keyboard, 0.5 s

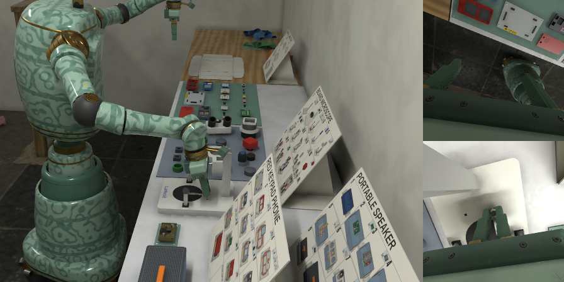R 8 776 1221, 24 97 -1, -4 0 -100, 11. L -160 532 2192, 0 100 0, 10 0 -100, 110. Base. Camera 826, 1 44 90, 100 -3 0

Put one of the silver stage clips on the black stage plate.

R> d1 f8 x11
